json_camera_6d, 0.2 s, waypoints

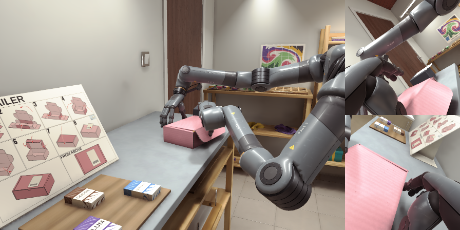R 20 37 1207, 10 99 11, -68 15 -72, 96, tips 17 -13 122, 29 106 124, 6 107 125, -18 107 121. L 152 21 1097, 2 51 86, 1 86 -51, 96, tips 18 16 121, 29 -106 124, 6 -107 125, -18 -107 121. Base. Camera 1240, -1 -97 -24
{"right": {"position": [0.020, 0.037, 1.207], "rotation": [0.725, 0.003, -0.689, -0.681, 0.155, -0.716], "gripper": 0.096, "thumb": [0.017, -0.013, 0.122], "index": [0.029, 0.106, 0.124], "middle": [0.006, 0.107, 0.125], "ring": [-0.018, 0.107, 0.121]}, "left": {"position": [0.152, 0.021, 1.097], "rotation": [1.000, -0.018, -0.017, 0.007, 0.860, -0.510], "gripper": 0.096, "thumb": [0.018, 0.016, 0.121], "index": [0.029, -0.106, 0.124], "middle": [0.006, -0.107, 0.125], "ring": [-0.018, -0.107, 0.121]}, "base": [0.000, 0.000, 0.000]}

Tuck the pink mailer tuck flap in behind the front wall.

{"right": {"position": [0.019, 0.038, 1.207], "rotation": [0.727, 0.001, -0.686, -0.678, 0.155, -0.718], "gripper": 0.096, "thumb": [0.017, -0.013, 0.122], "index": [0.029, 0.108, 0.123], "middle": [0.006, 0.107, 0.125], "ring": [-0.018, 0.107, 0.121]}, "left": {"position": [0.142, 0.020, 1.104], "rotation": [1.000, -0.003, -0.030, -0.012, 0.865, -0.502], "gripper": 0.096, "thumb": [0.014, 0.014, 0.122], "index": [0.030, -0.106, 0.124], "middle": [0.006, -0.107, 0.124], "ring": [-0.018, -0.106, 0.121]}, "base": [0.000, 0.000, 0.000]}
